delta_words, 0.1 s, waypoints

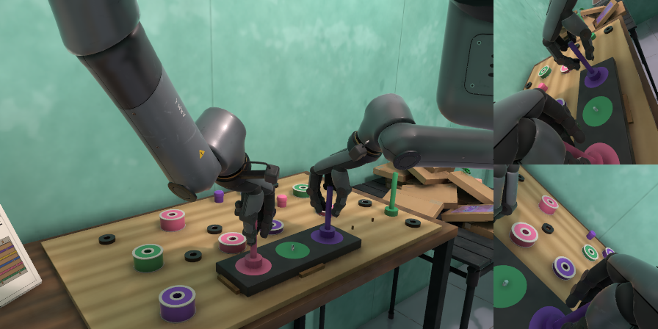R 165 347 800, 1 100 1, -70 0 72, 17, tips 17 30 123, 25 64 124, 6 64 125, -13 40 66. L 16 347 685, -1 100 0, -45 0 -89, 17, tips 17 -30 124, 25 -64 124, 6 -64 125, -13 -40 66. Camera 447, 0 31 95, 100 0 0

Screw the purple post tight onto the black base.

R right 2 near 1 tipnear 1 ccw 53 open 1t500500500i500500500m500500500r500500500 L away 2 ccw 48 close 1t500499500i500500500m500502500r500500499
